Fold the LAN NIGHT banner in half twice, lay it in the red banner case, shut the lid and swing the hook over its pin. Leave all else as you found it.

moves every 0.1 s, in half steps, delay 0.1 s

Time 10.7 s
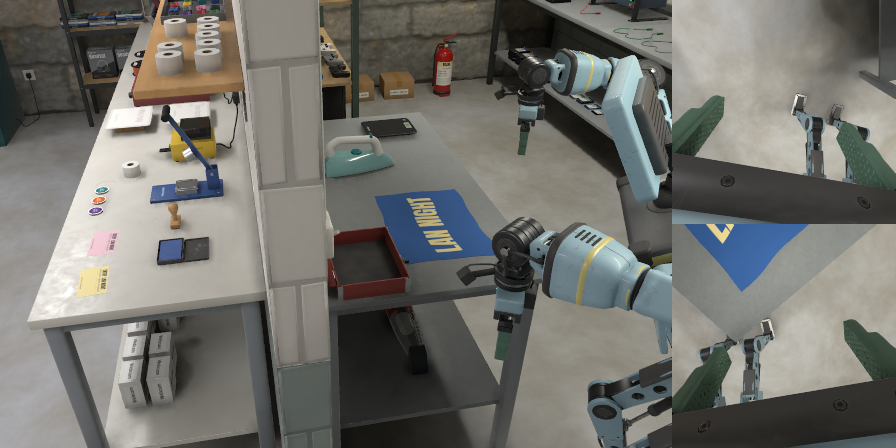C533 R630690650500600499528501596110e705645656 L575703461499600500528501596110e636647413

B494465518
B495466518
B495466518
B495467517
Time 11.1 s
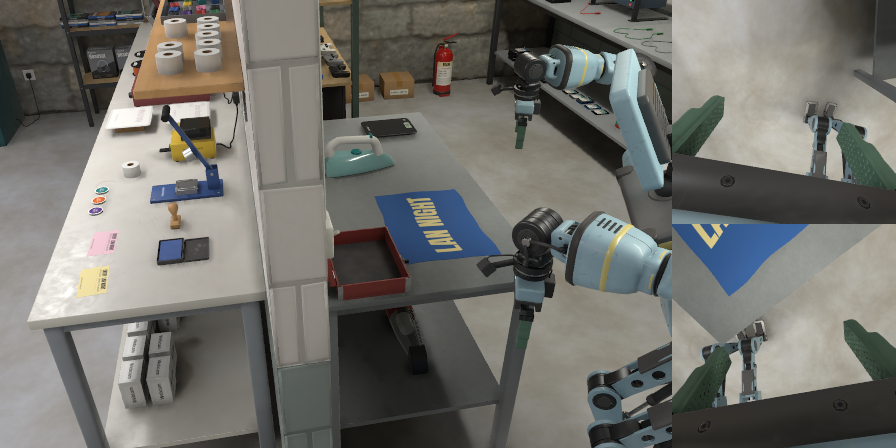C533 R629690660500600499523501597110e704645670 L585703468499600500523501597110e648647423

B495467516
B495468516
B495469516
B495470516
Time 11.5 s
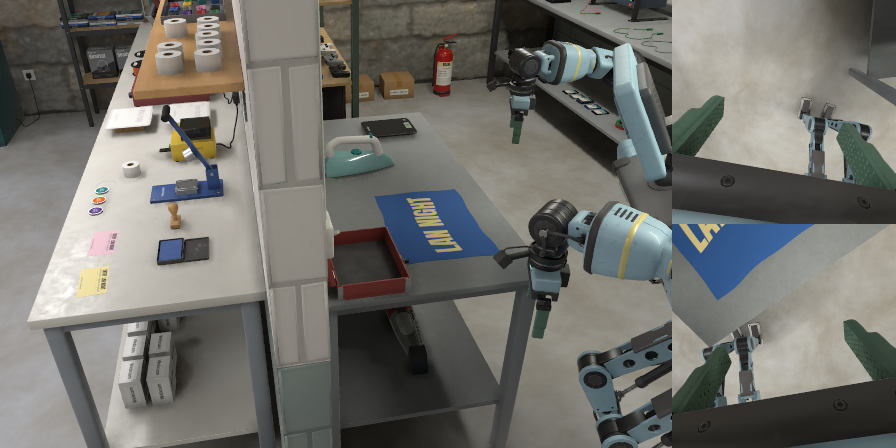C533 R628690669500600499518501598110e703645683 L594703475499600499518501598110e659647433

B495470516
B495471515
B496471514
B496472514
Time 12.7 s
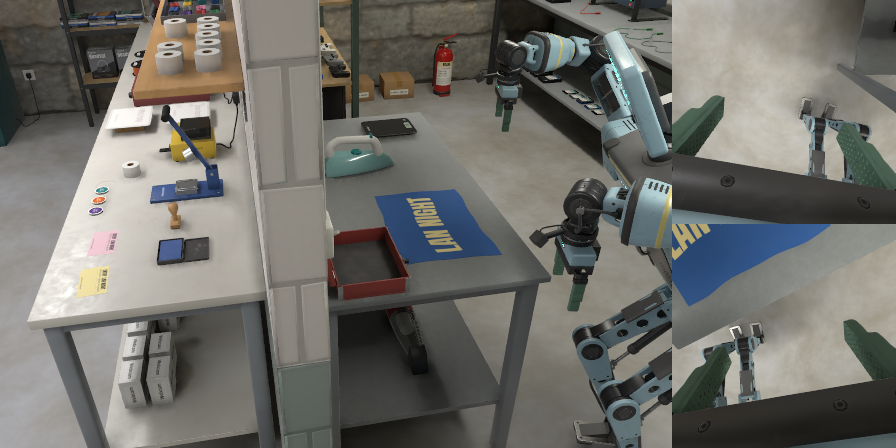C533 R624690690500600499505501600110e697645712 L614703493499600499505501600110e683647459

B497480511
B497481510
B497481509
B497482509
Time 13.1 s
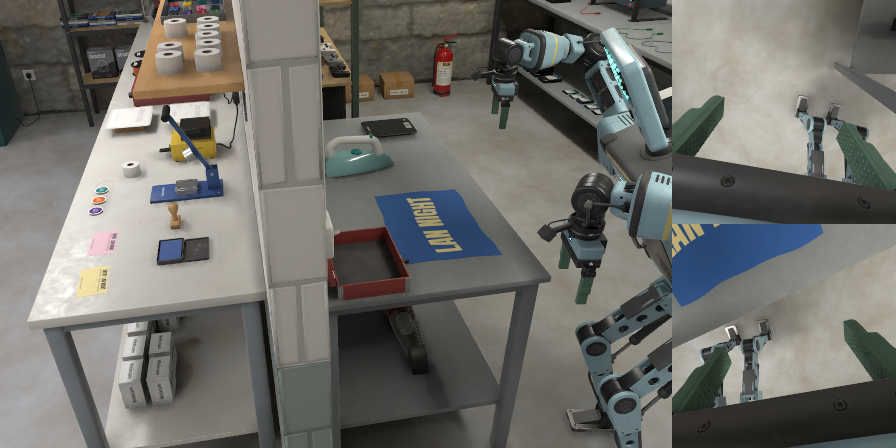C533 R622690696500600499502501600110e694645721 L619703499500600499502501600110e690647468

B497483509
B498485508
B498485507
B498486507
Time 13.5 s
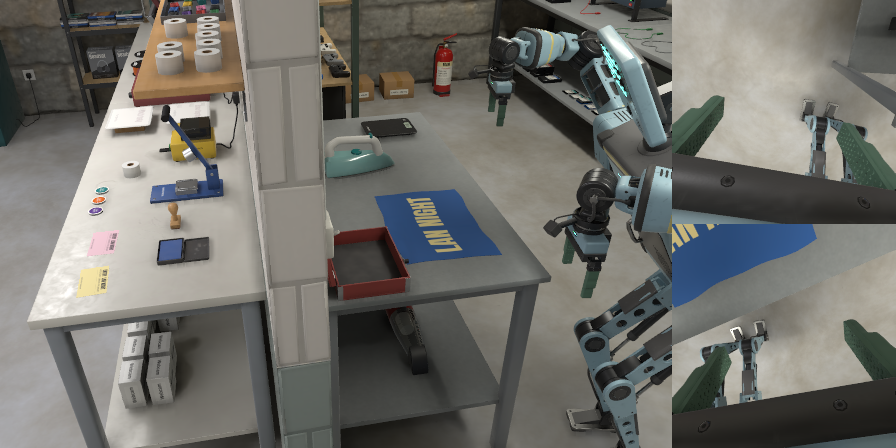C533 R621690700500600499499501600110e692645727 L623703504499600499499501600110e694647474

B498487507
B498488506
B498489505
B498491505
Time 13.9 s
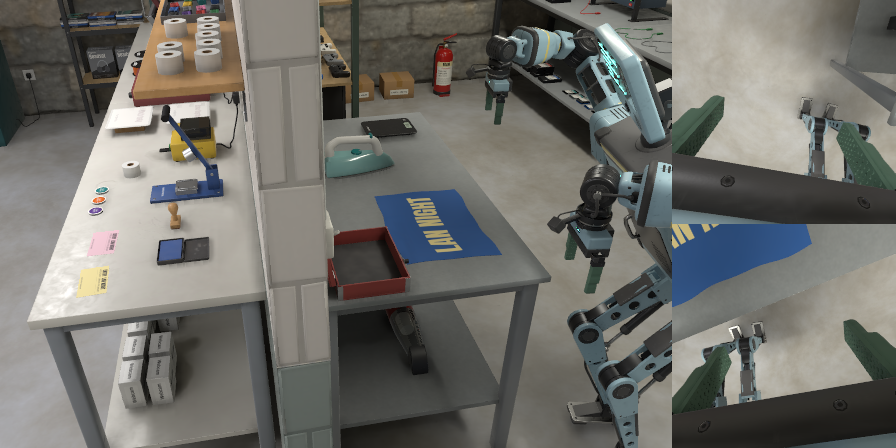C533 R620690704500600499497501600110e690645732 L625703507500600499497501600110e697647479

B498492505
B499492504
B499493503
B499494503
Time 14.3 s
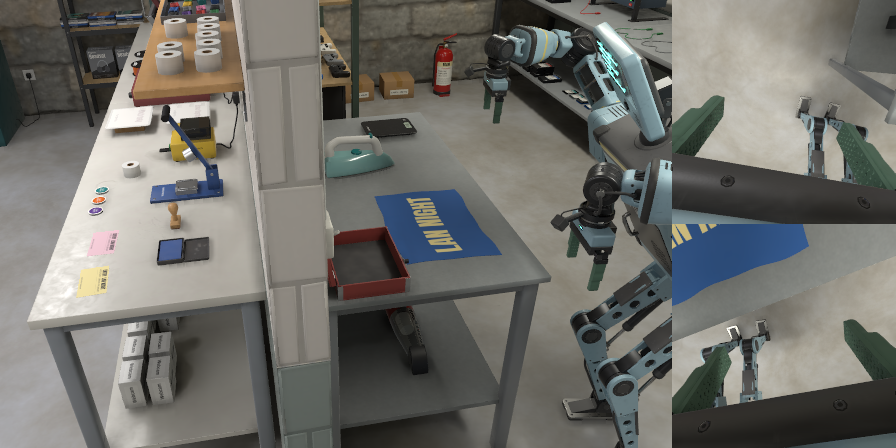C533 R619690706500600499496501600110e689645735 L627703509499600499496501600110e699647482

B499495503
B499496502
B499497501
hold
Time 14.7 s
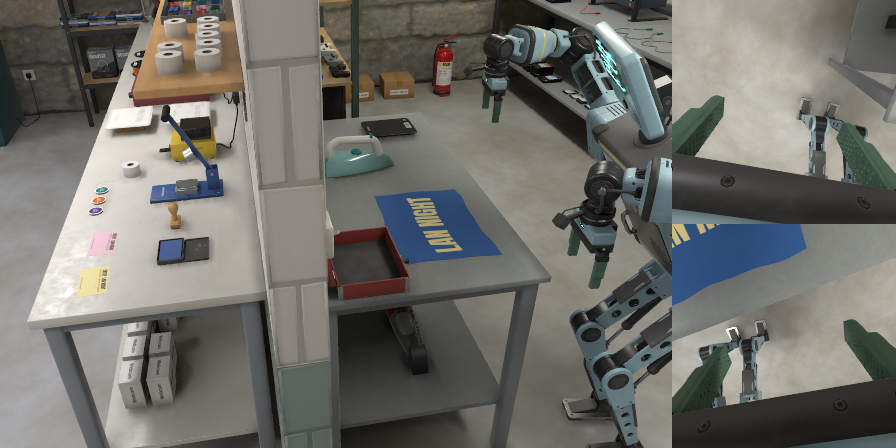C533 R619690707500600499495501600110e689645736 L628703511500600499495501600110e700647483

hold
B501498501
B502496501
B502493501
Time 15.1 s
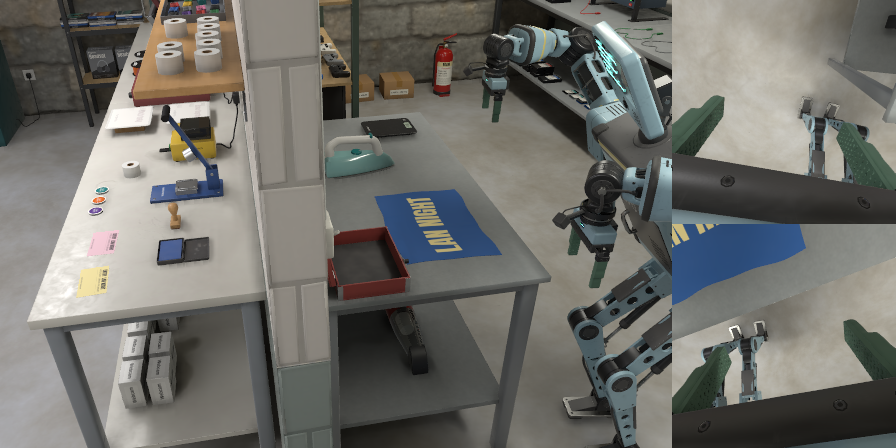C533 R618689707500600499495501600110e688645737 L628703511499600500495500600110e700647484

B503489502
B504486503
B505483503
B506480503
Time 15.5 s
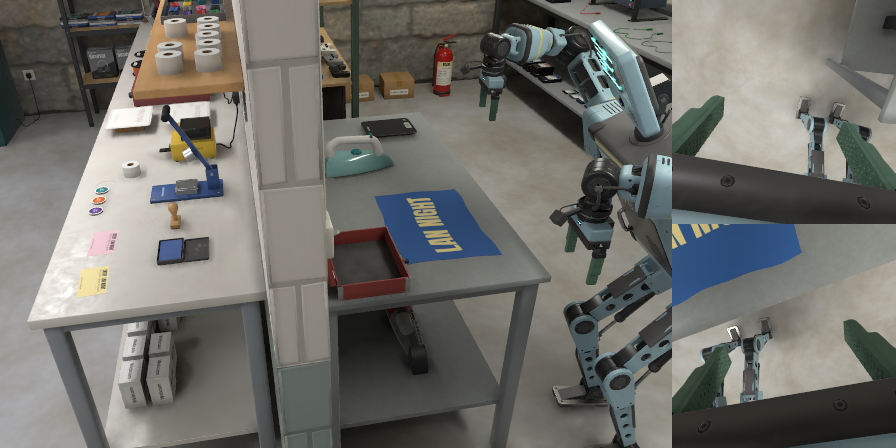C533 R616690711500600499495501600110e686645741 L628703515499600499494501600110e700647488

B507477504
B507474505
B508472505
B509470505
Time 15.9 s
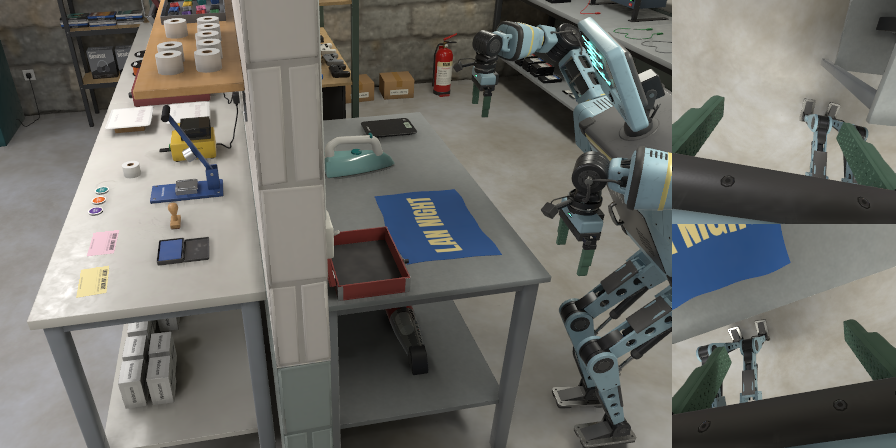C533 R612690719500600499493501600110e681645750 L625703523500600499493500600110e698647497

B510468506
B510466506
B510465506
B511464507
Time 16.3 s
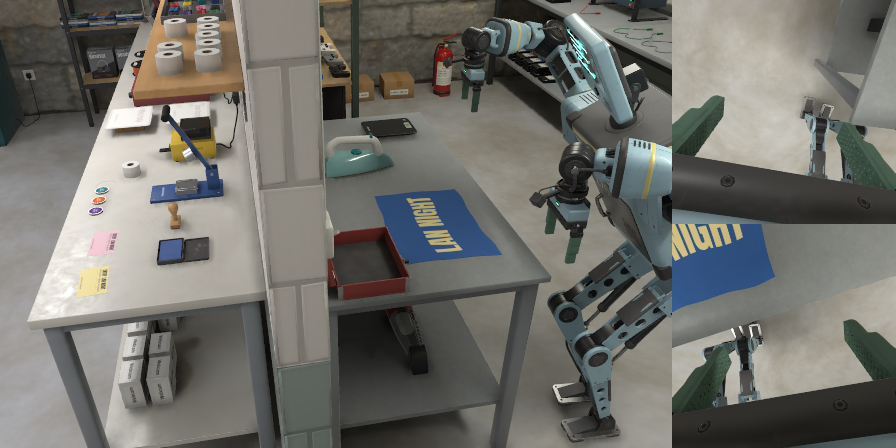C533 R605690731500600499492501600110e674645763 L622703535500600499492501600110e695647510

B511463507
B511462507
B511461507
B512461507
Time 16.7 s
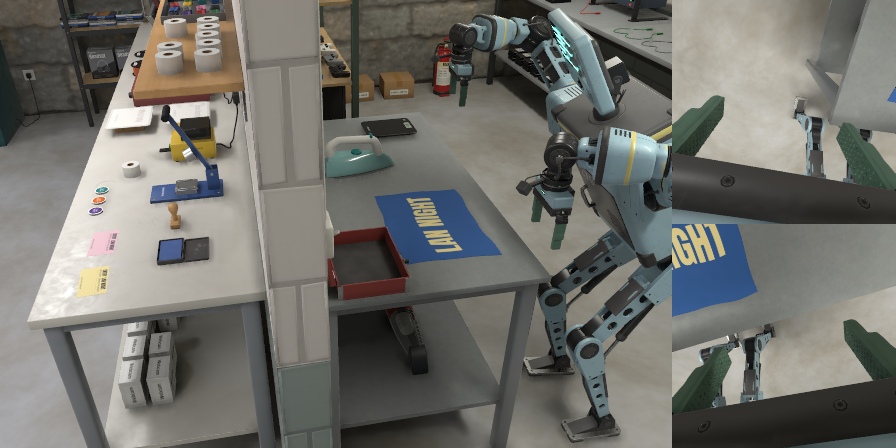C533 R596690746500600499489501599110e663645781 L617703551500600499489501599110e690647529

B512462506
B511462506
B511463507
B510464507
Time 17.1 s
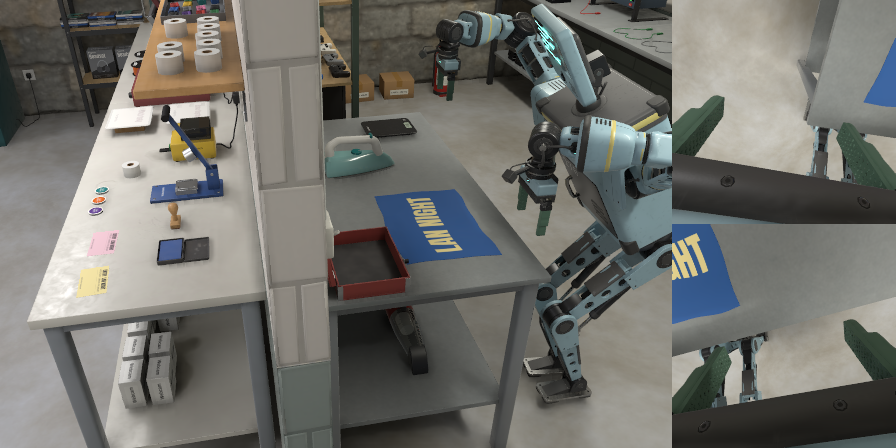C533 R588690758500600499488501599110e656645793 L613703563500600499487501599110e687647541

B510465506
B510467506
B510469506
B509471505
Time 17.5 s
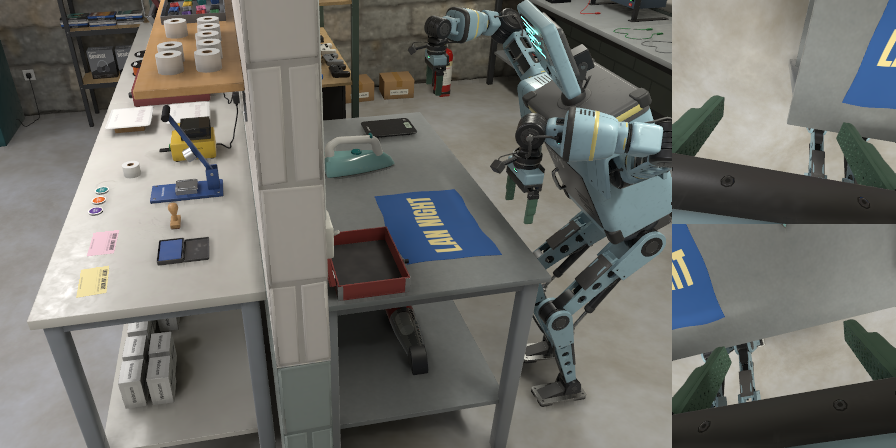C533 R580690771500600499486501599110e647645806 L609703576500600499485501599110e683647555

B508473505
B507476504
B506478504
B505481503
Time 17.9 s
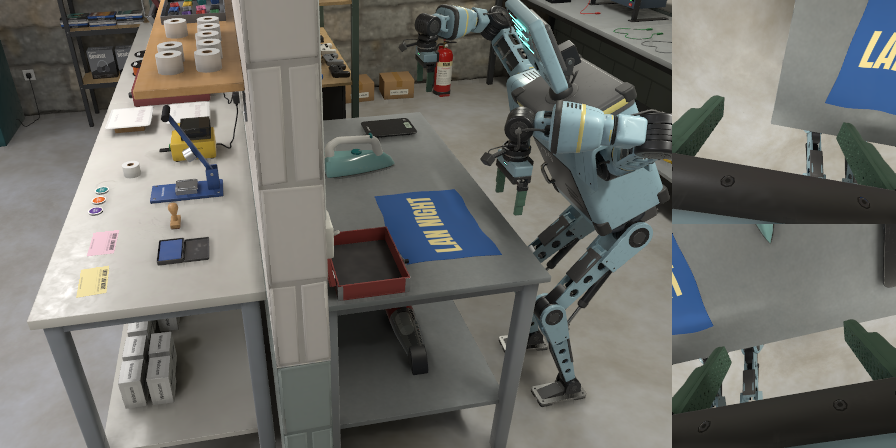C533 R572690781500600499484501599110e638645819 L604703587500600499484501599110e679647569

B504484503
B504487502
B503491502
B502494501
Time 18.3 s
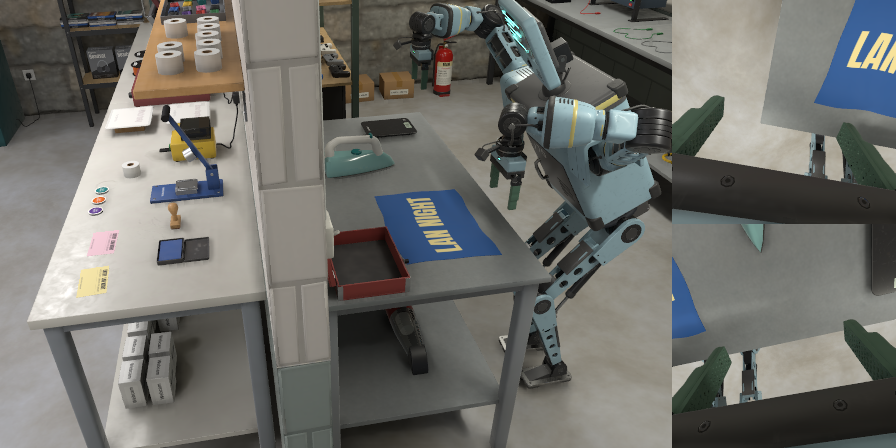C533 R569690786500600499483501599110e635645823 L603703592500600499483501599110e678647573

hold
hold
hold
hold
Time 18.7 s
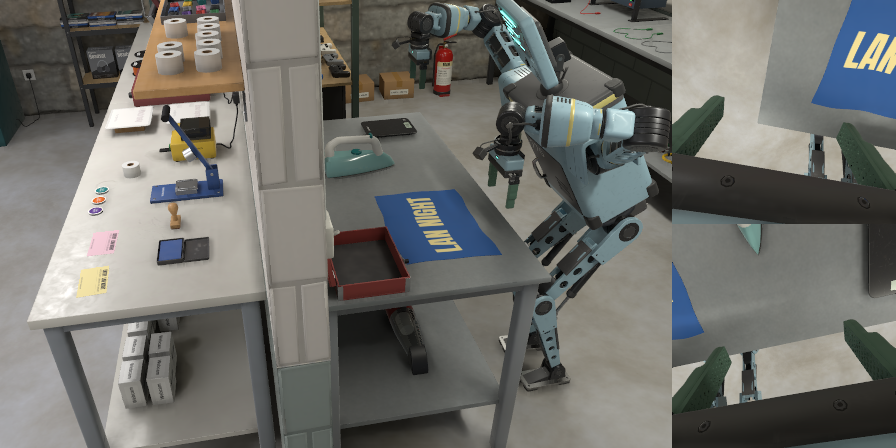C533 R568690787500600499483501599110e634645824 L602703593500600499483501599110e677647575

hold
hold
hold
R502500503
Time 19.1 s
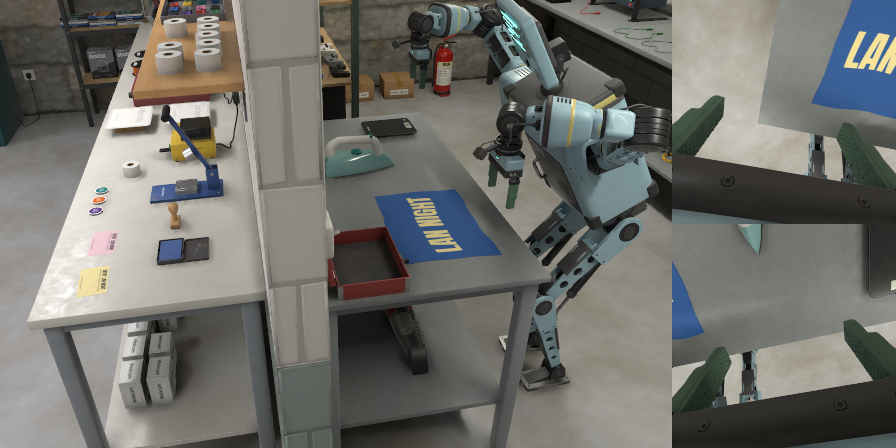C533 R568690787500600499483501599110e634645824 L602703593500600499483501599110e677647575

R504502509497502499500
R508504516496504501500
R510506522496504501500e518510517
R512508526494506499500e521510517
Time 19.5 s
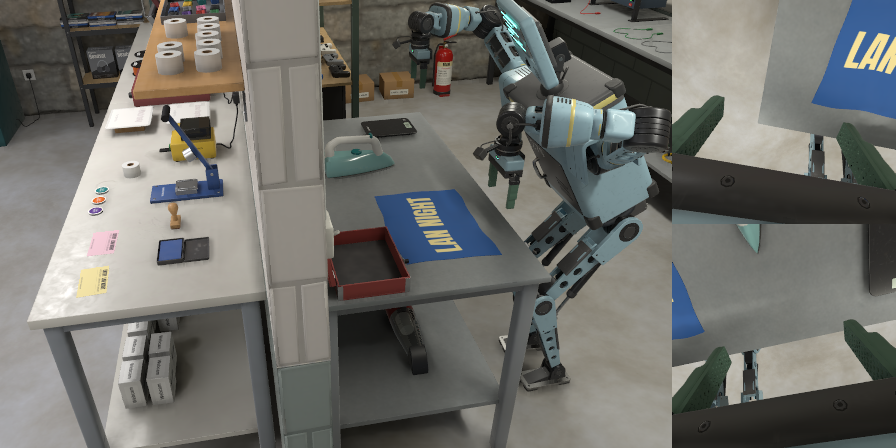C533 R569690790500600497485503599110e637647827 L602703593500600499483501599110e677647575

R516510528492506498500e523518523
R518514531490506499500e526524528
R520518530488506500500e530528531
R521522529487506499500e528534532
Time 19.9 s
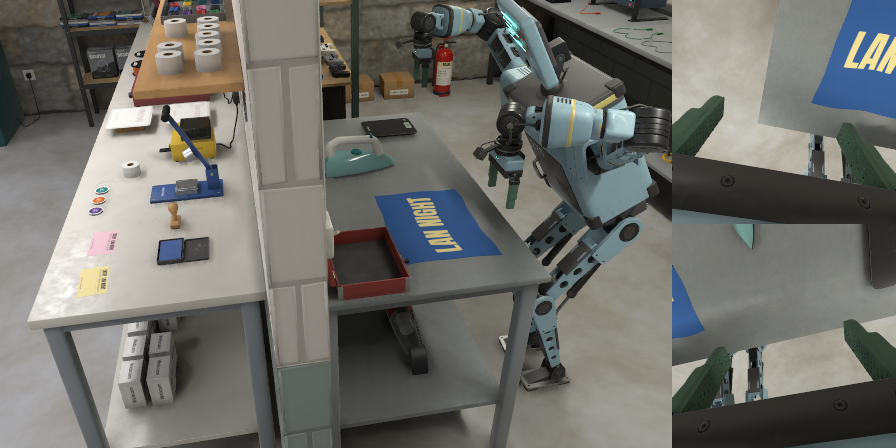C533 R572692795500600492489508599110e641650832 L602703593500600499483501599110e677647575

R524526525484504498500e526542533
R523532521483502497500e526548533
R523536516481502496500e523552531
R522540507479500497500e520558530
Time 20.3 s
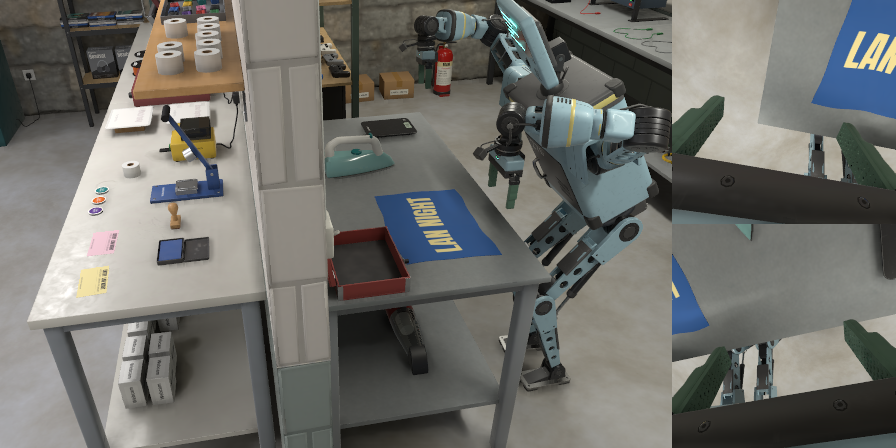C533 R577698800501598480492520598110e647659839 L602703593500600499483501599110e677647575

R522544497479496497500e513564527
R518546488479494497500e505566523
R515548478479490497500e499574520
R509546470480484499500e488578515
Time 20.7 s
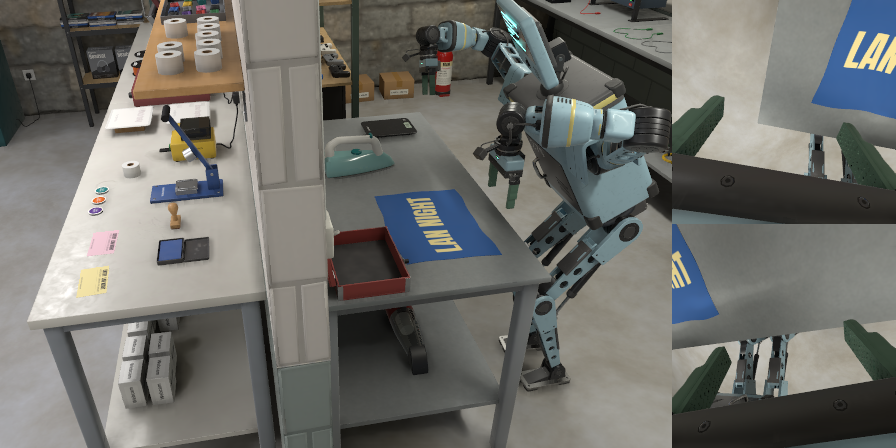C533 R582708800504593464490536593110e650673845 L602703593500600499483501599110e677647575

R505546461480480499500e477578508
R501546451481476500500e469576504
R498544442483470504500e459578496
R493538435488466508500e445574486
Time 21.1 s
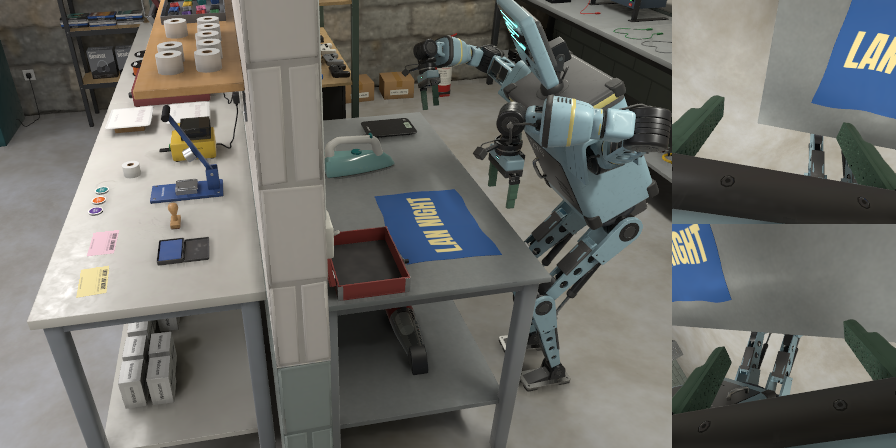C533 R583719790512586451474551582110e643695847 L602703593500600499483501599110e677647575

R488532431490462511500e437562477
R487526425493458512500e429556468
R488522419496456512500e424544461
R487516415498454516500e423532455
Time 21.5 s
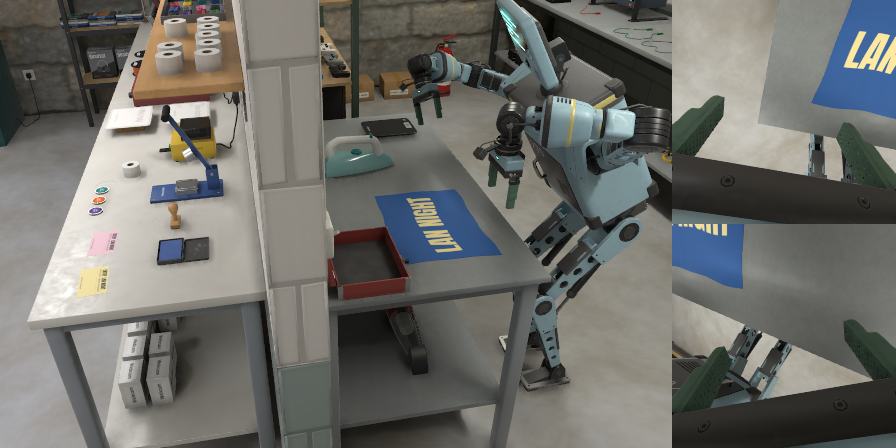C533 R581725776519584450451553569110e632705842 L602703593500600499483501599110e677647575

R490508416502454518500e421522449
R493502416503454519500e424510447
R494498418506456520500e428498445
R497494423509456521500e431486442
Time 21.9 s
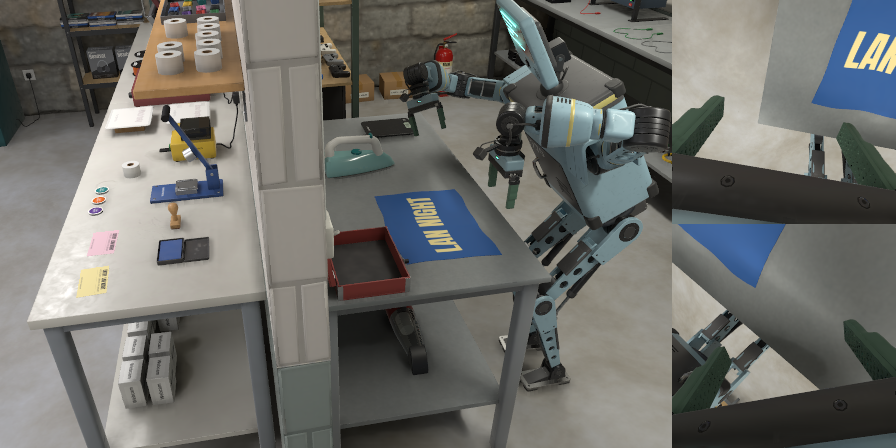C533 R578727758525588458423544547110e615710831 L602703593500600499483501599110e677647575

R498490427512458521500e437482441
R499488433512460521500e443474442
R501488440512462521500e450470442
R504488447513466520500e457468445
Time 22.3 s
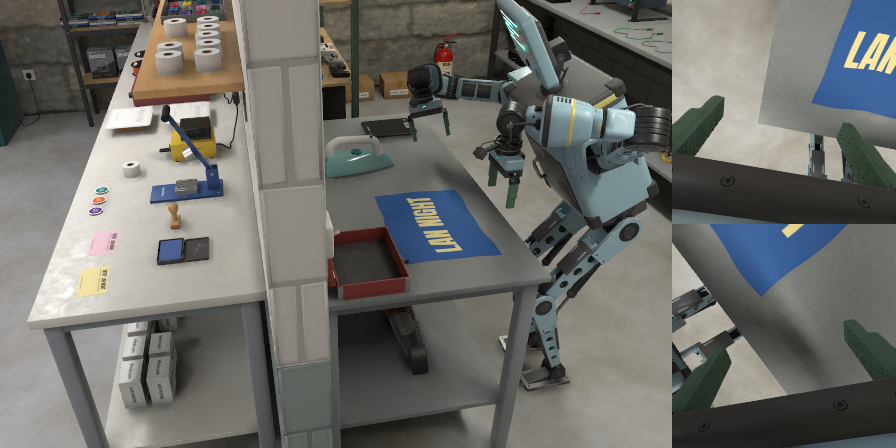C533 R578725740520595475405525519110e598704815 L602703593500600499483501599110e677647575

R503486453515470519500e462464446
R504490459514472517500e469468453
R503488465513474516500e475466459
R503490472512478514500e480470463
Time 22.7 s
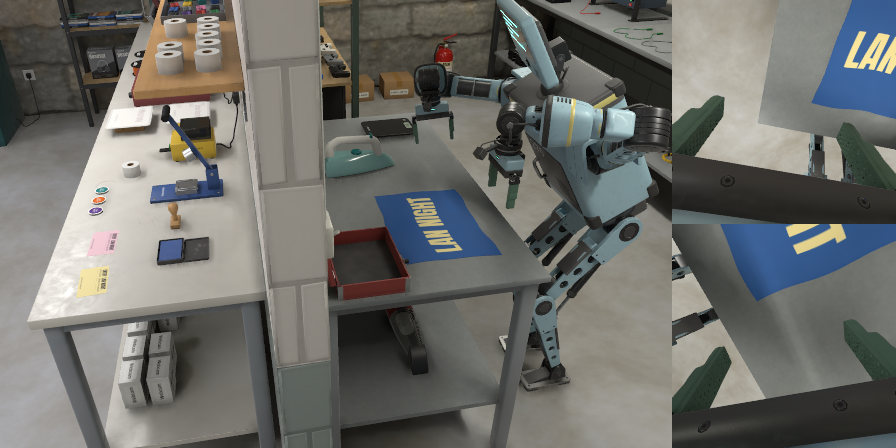C533 R579723730510599490401510497110e591697804 L602703593500600499483501599110e677647575

R501490476510482512500e486472471
R501494483509486511500e490476478
R500494486507490510500
R501496490504494507500
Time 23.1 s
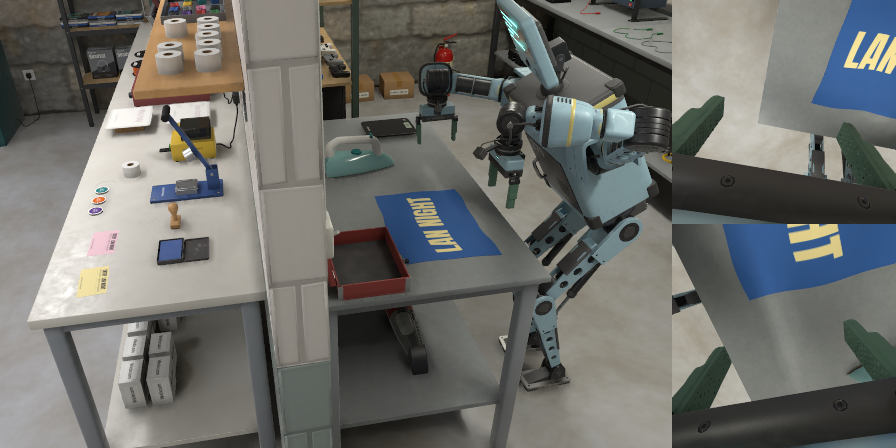C533 R579721725503600498401502486110e589692799 L602703593500600499483501599110e677647575

hold
R500500500500498500500
hold
hold
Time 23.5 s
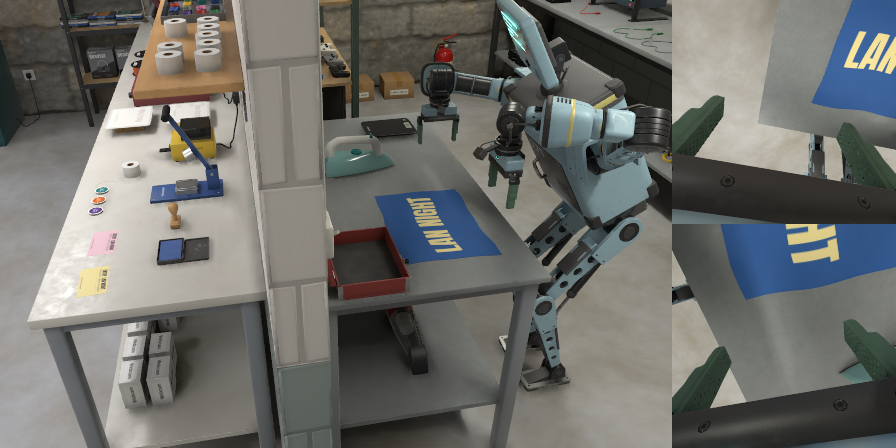C533 R579720724500600500402500482110e588691797 L602703593500600499483501599110e677647575

hold
L502500499
L504498495
L505496489501502502500
L507494486502502503500
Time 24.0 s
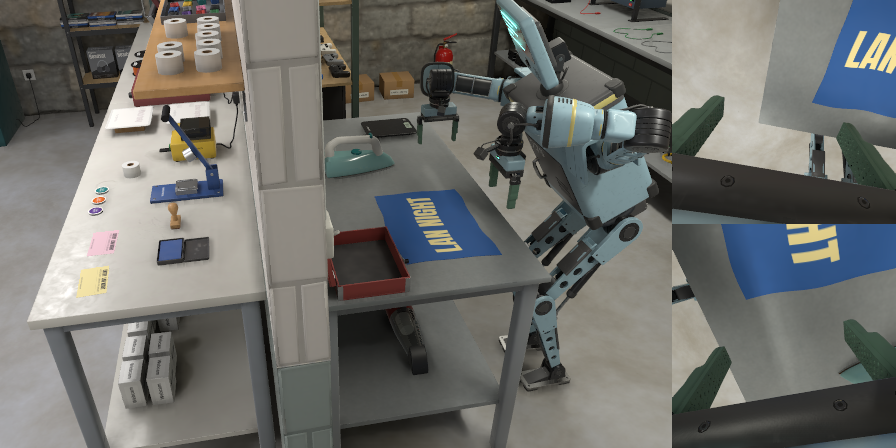C533 R579720724500600500402500483110e588691797 L603702592499600500484500599110e678648574

L511492481503502505500e523508492
L515490478503504505500e529506493
L518490476503504505500e533514488
L520492472503506508500e535522484
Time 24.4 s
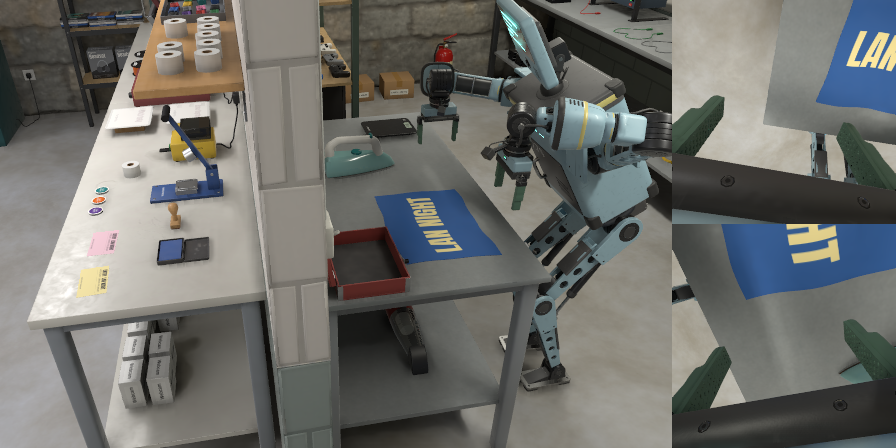C533 R579720724500600500402500483110e588691797 L606700588495600502486497599110e684651572

L522492471504506509500e538524485
L522494471505508508500e538528485
L522496471507510510500e537534483
L523498473507512510500e536540481
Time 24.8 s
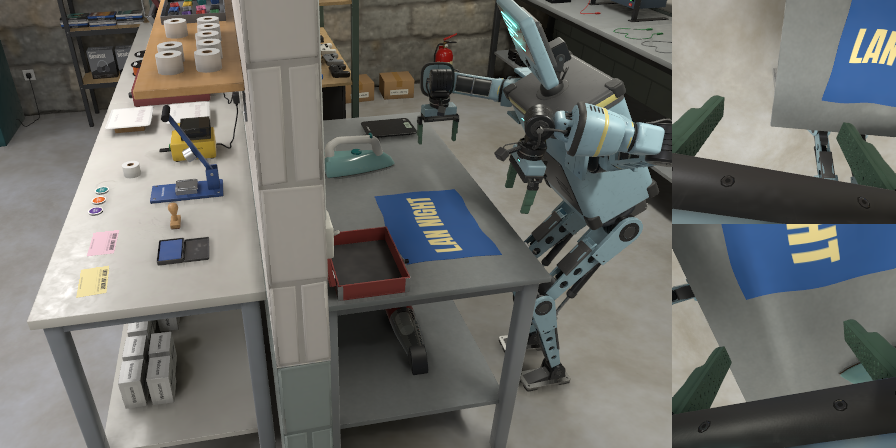C533 R579720724500600500402500483110e588691797 L611699581488599507493492599110e693657568

L522500476507514510500e533546481
L520504480508516512500e528550481
L516508485509518513500e525552484
L512510490509522513500e518556483
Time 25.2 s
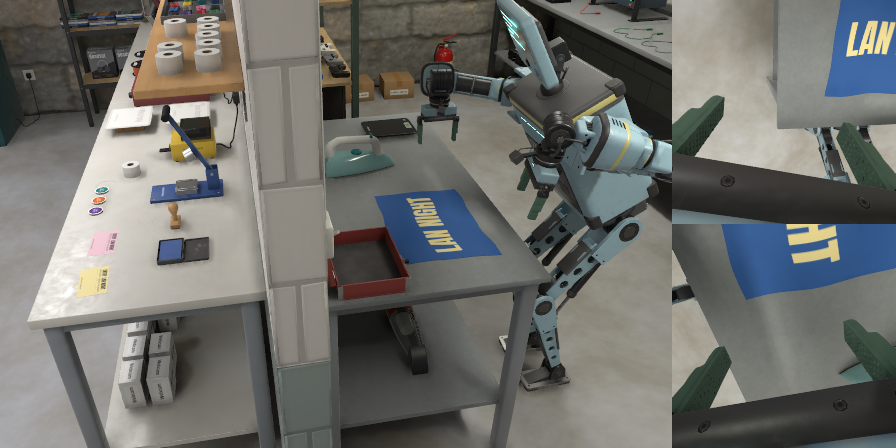C533 R579720724500600500402500483110e588691797 L615700577481597514504487599110e698665565

L508512495509524513500e511562483
L503514501507526514500e502564484
L496518508506528513500e496564486
L493522514505530511500e485558488
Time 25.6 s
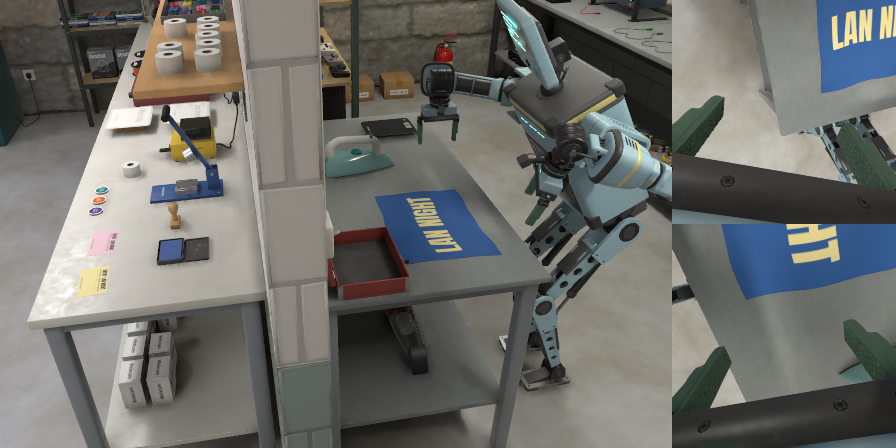C533 R579720724500600500402500483110e588691797 L615703577474593525527482595110e700682560

L487526520504532509500e476560489
L483528528503532508500e470556491
Re498500501 L480532535502532506500e461550495
R500500500e499500498 L478532539498534504500e455544496
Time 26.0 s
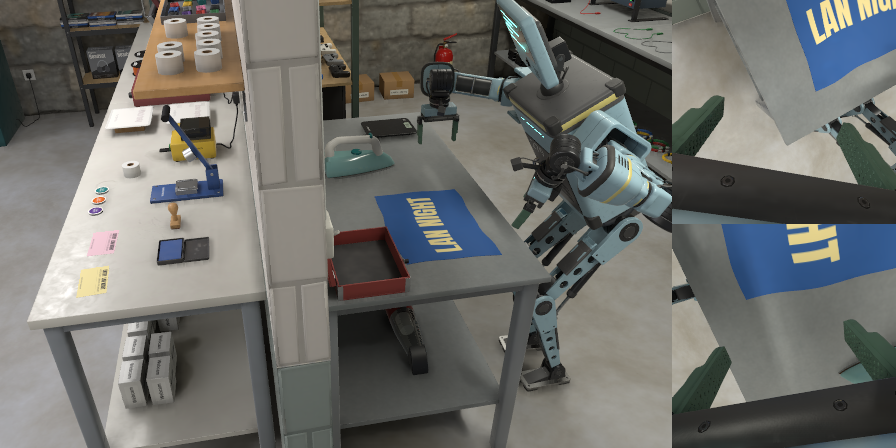C533 R579720724500600500402500483110e588691797 L612708582475591533548482586110e696692559

Re499498498 L478532546496534501500e447538499
L475532550494534499500e443530501
L476530551492534498500e438522505
L477526553490534499500e439516506
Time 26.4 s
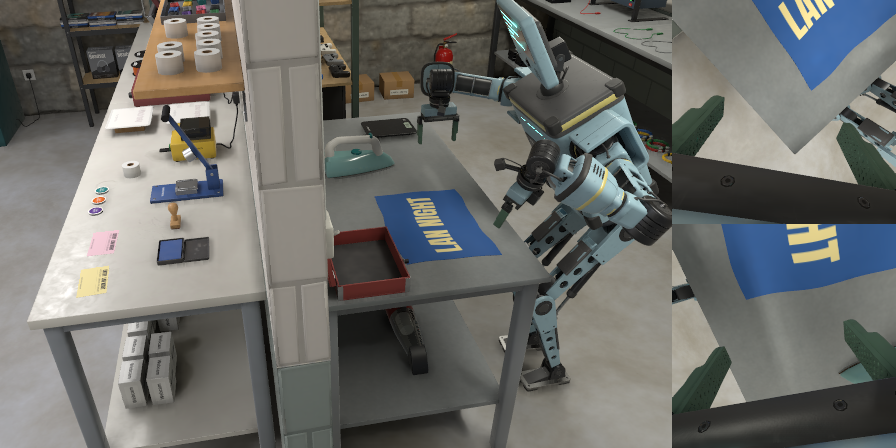C533 R579720724500600500402500483110e588691797 L607716594485593535571486569110e681701559

L479520552487532499500e441508508
L480514549487532499500e442500510
L482512545484530498500e443492511
L484510544483530499500e444492513
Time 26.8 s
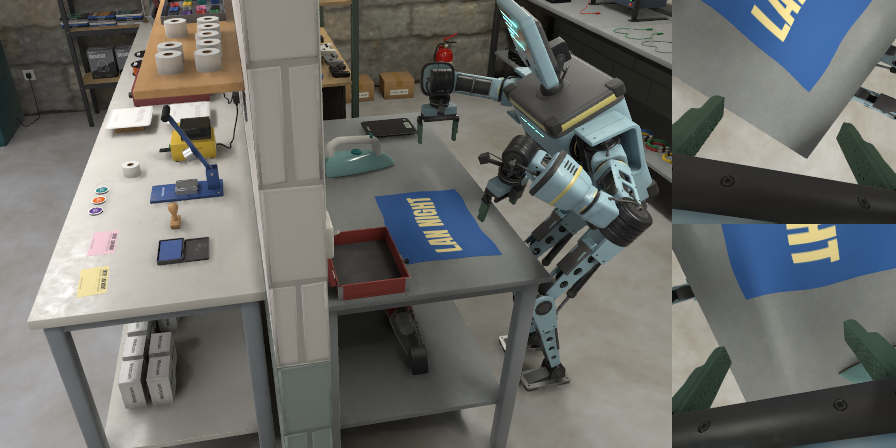C533 R579720724500600500402500483110e588691797 L603720604493595529584490553110e671702560

L486504540483528499500e451486513
L489502534483526499500e454482514
L491502530483524499500e463478513
L493500526484520501500e466482513
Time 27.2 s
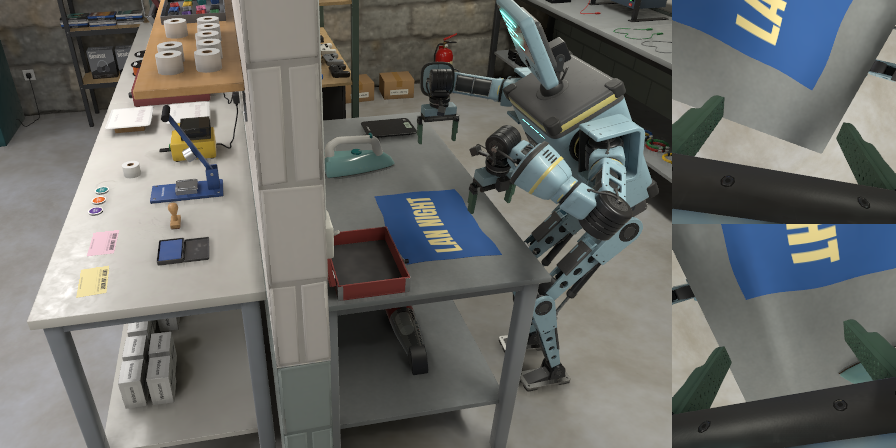C533 R579720724500600500402500483110e588691797 L600721613499599515594496533110e657698564

L493498522485518503500e470480513
L495502518487516499500e473486510
L494496513488512500500e478484510
L497498509490510499500e482486509
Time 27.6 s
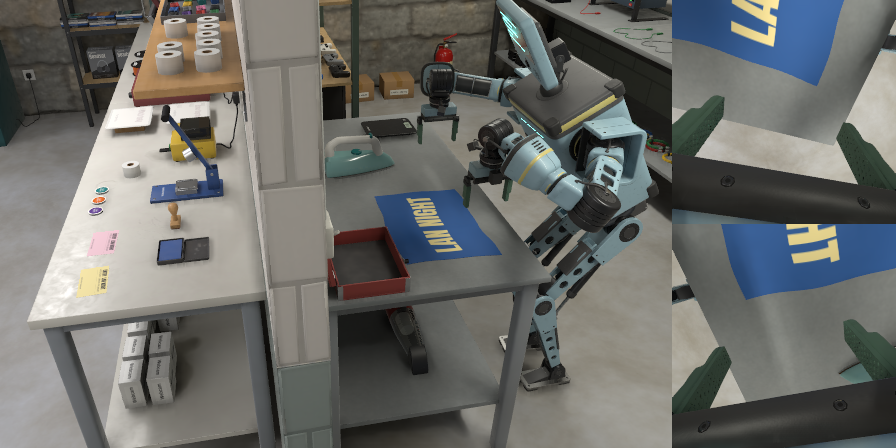C533 R579720724500600500402500483110e588691797 L598721617500600504598499522110e652694566

L497496509493508500500e487484509
L498498504496504501500
L499502503497502499500
hold
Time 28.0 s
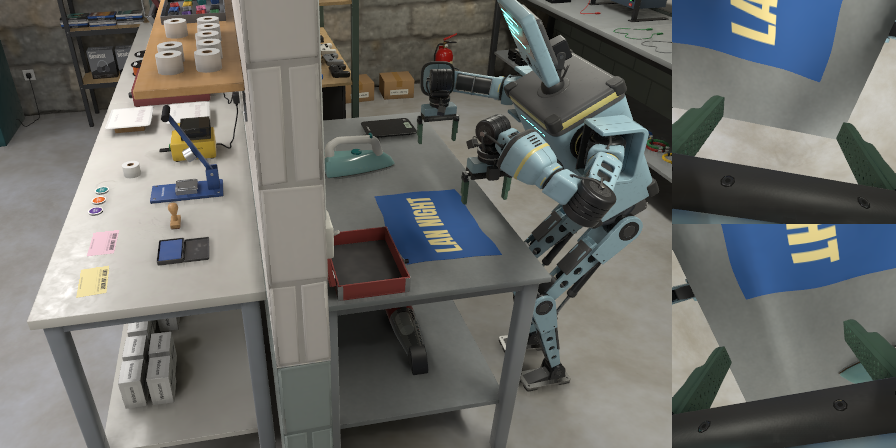C533 R579720724500600500402500483110e589690797 L598720618500600500598500518110e650692568

hold
hold
R514522496500500500479e502492503 L511524505500500500479e514496493
R529550490500500500460e502498506 L524550511500502500460e527504487
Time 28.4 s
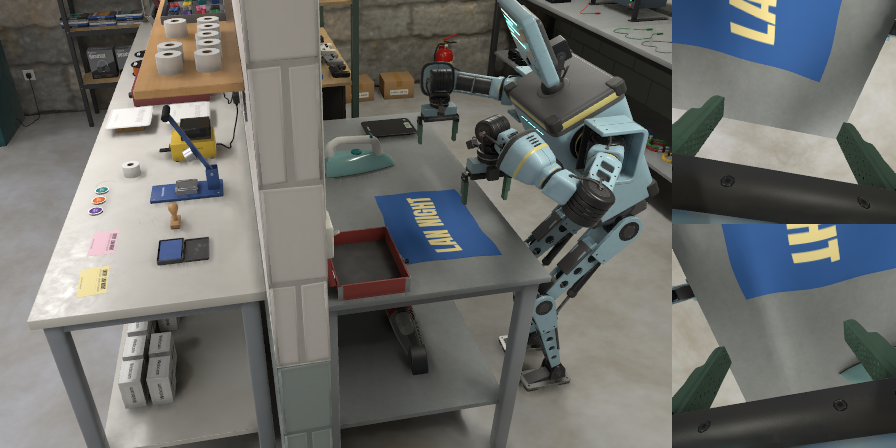C533 R580722723500600500402500483102e589690798 L599722619500600500598500517102e650692567

R543570486500502500465e500520500 L534570516500502500465e526514488
R551582483500502500460e497540495 L540584521500500500460
R553588482500500500473e496544486 L541590523500500500473
R553588482502500499476e495546484 L541588523500500500476
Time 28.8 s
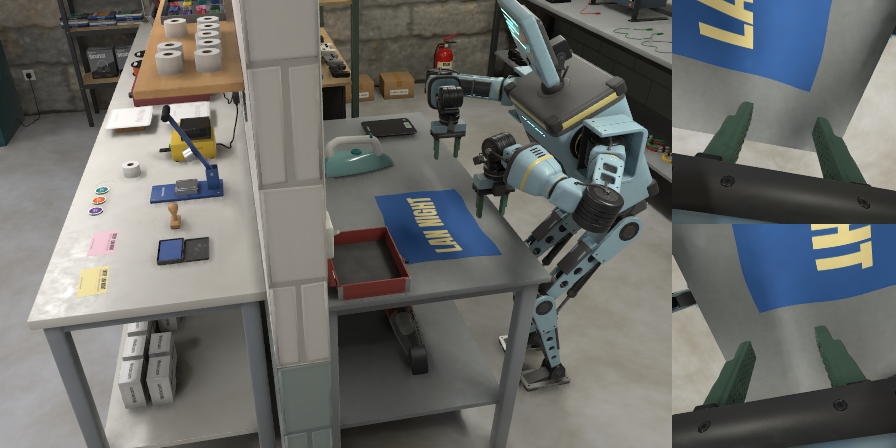C533 R591740720500600500401500483046e588697797 L607740623500600500599500516046e656697565

R545576485e496540483 L536574519
R537562487 L532562515
R528546491 L522546512500502500500
R520534494 L514534507
